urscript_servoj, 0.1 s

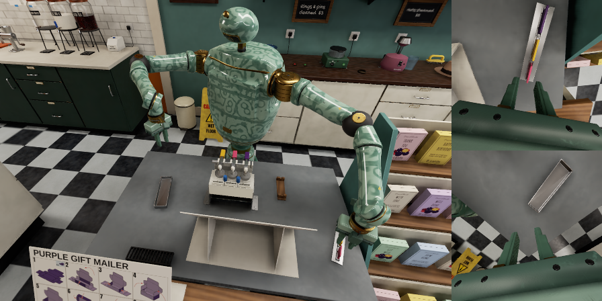R joints 102 33 -103 102 -115 96 -52, 460 -136 235, -1 0 -100, 100 1 -1, 30. L joints 84 81 -113 58 128 -71 3, 338 686 98, 0 -1 -100, -18 98 -1, 29. Torso joints 385. Base. Camera 898 569 858, -60 -46 -66, -62 79 1
servoj([1.7741, 0.5810, -1.7915, 1.7797, -2.0062, 1.6772, -0.9052]) # right
rq_move(186) # right
servoj([1.4693, 1.4169, -1.9767, 1.0190, 2.2378, -1.2467, 0.0462]) # left
rq_move(188) # left
set_torso([0.385])
set_base([0.000, 0.000, 0.0000])

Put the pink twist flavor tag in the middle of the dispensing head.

servoj([1.4502, 1.3991, -1.9755, 0.9762, 2.2580, -1.2386, 0.0151]) # left
set_base([0.000, 0.000, -0.0004])
